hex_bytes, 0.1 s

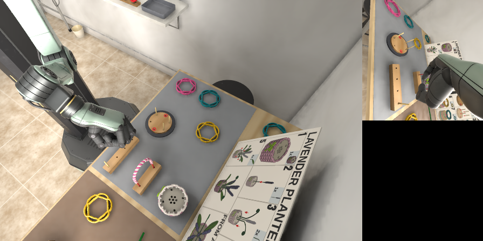R -207 588 256, 7 89 -45, 99 -1 14, 5, tips 22 39 129, 24 74 130, 8 52 89, -13 48 79. Camera 700, -2 86 51, 100 2 0

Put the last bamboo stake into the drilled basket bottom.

7B975585880A80380CF5D800800800800800800800800800800800800
